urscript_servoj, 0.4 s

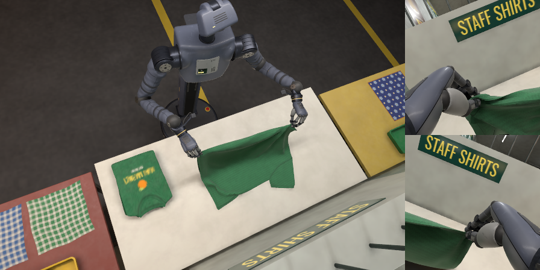R joints 3 26 -13 128 21 -47 25, 525 -136 272, 50 40 -77, 81 9 57, 0, tips 15 42 124, 22 51 126, 4 50 124, -12 46 122, -28 49 109. L joints -13 33 36 112 73 -48 -16, 492 450 272, 57 -28 -77, -82 -10 -57, 0, tips 16 -36 125, 22 -51 126, 2 -49 126, -13 -47 122, -27 -49 109. Torso joints 811. Base. Camera 865 -364 1584, -31 19 -93, 27 96 11
servoj([0.0443, 0.4502, -0.2237, 2.2350, 0.3693, -0.8163, 0.4430]) # right
rq_move(255) # right
set_thumb([0.015, 0.042, 0.124]) # right
set_index([0.022, 0.051, 0.126]) # right
set_middle([0.004, 0.050, 0.124]) # right
set_ring([-0.012, 0.046, 0.122]) # right
set_little([-0.028, 0.049, 0.109]) # right
servoj([-0.2283, 0.5689, 0.6323, 1.9486, 1.2805, -0.8463, -0.2782]) # left
rq_move(255) # left
set_thumb([0.016, -0.036, 0.125]) # left
set_index([0.022, -0.051, 0.126]) # left
set_middle([0.002, -0.049, 0.126]) # left
set_ring([-0.013, -0.047, 0.122]) # left
set_little([-0.027, -0.049, 0.109]) # left
set_torso([0.811])
set_base([0.000, 0.000, 0.0000])

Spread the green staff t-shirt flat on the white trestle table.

set_thumb([0.020, 0.078, 0.105]) # right
set_index([0.018, 0.028, 0.115]) # right
set_middle([0.005, 0.042, 0.120]) # right
set_little([-0.028, 0.050, 0.109]) # right
servoj([-0.2272, 0.5672, 0.6289, 1.9515, 1.2755, -0.8451, -0.2742]) # left
set_thumb([0.019, -0.073, 0.106]) # left
set_index([0.018, -0.028, 0.115]) # left
set_middle([0.005, -0.037, 0.119]) # left
set_little([-0.028, -0.049, 0.109]) # left
set_base([0.000, 0.000, -0.0001])
